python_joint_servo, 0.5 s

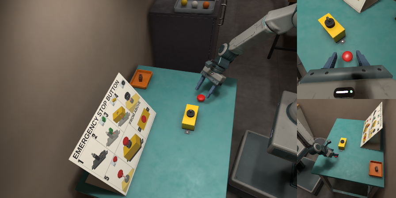R joints -10 22 -16 123 71 45 54, 531 104 64, 27 57 -77, 91 -42 1, 62. Torso joints 430. Base. Camera 349 817 893, 38 -52 -77, -87 -48 -11
arm.servo_j([-0.182, 0.392, -0.278, 2.139, 1.244, 0.784, 0.940])
arm.gripper.move(0.062)
torso.move(0.430)
base.move(0.000, 0.000, 0.000)

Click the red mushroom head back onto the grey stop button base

arm.servo_j([-0.165, 0.454, -0.252, 2.145, 1.322, 0.761, 0.850])
